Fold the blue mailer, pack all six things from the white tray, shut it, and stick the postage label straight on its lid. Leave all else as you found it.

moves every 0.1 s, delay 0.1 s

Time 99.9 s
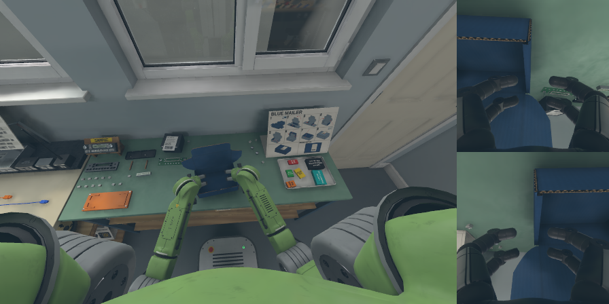C556 R515691347489587549402500478044t519469631i518530631m482530631r482470631e552637245 L454690334490587548402501478045t518531631i518470631m482470630r482530630e448639228

R523482489487500497500 L485482480487500497500i500499500
R514491493492500498500 L490492488492500498500
R506497497 L496497495
hold
hold
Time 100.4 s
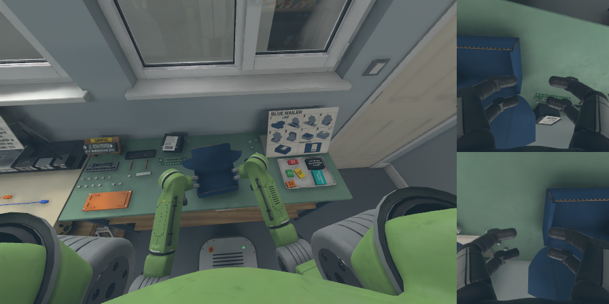C556 R523685343492593535402500478045t519469631i518530631m482530631r482470631e550634248 L449684327493594534403500478046t518531631i518469631m482470630r482530630e450636229

hold
hold
R501500499 L500500498
R502500499
hold
hold
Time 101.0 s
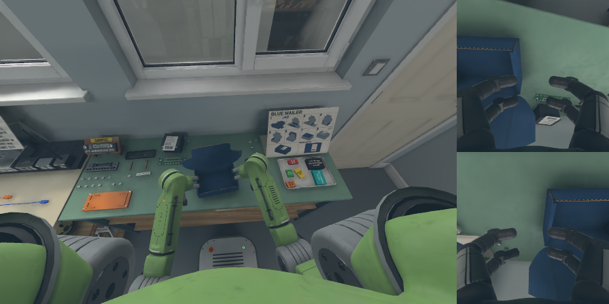C556 R523685343492593535402500478045t519469631i518530631m482530631r482470631e550634248 L449684326493594534403500478046t518531631i518469631m482470630r482530630e450636229

R500500499
hold
R508500500499500500500 L494499502
R522499502497501500500 L484498509499500500500
R540499503495503499500 L472497517498500500500
R556499504494504499500 L461496524498500500500
R566500504494505499500 L453495528497500500500
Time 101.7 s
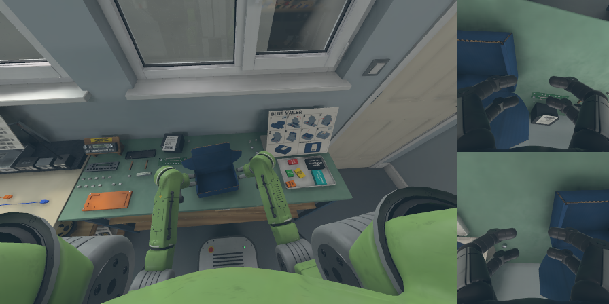C556 R532684344493595531402499480045t519469631i518530631m482530631r482470631e550634249 L443683330493594532403500478046t518531631i518469631m482470630r482530630e451636234

R570501504494506499500 L450494531497500500500
R571501503494506499500 L449494531497499500500
R571500503494505498500 L451494529497499500500
R571499503494505498500 L456495525
R572500503494506498500 L465495520499500500500
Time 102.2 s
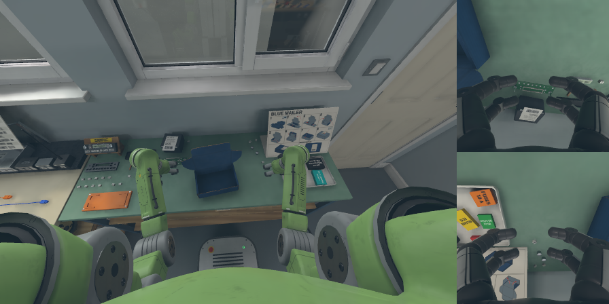C556 R567685345495598521401498488045t519469631i518530631m482530631r482470631e551632257 L418681345494596527403501477046t518531631i518469631m482470630r482530630e446636257

R572500503494506498500 L477496513499500500500
R572500503494506498500
R572500503494505498500 L499499500
R572499503494505498500
R571499503494506498500
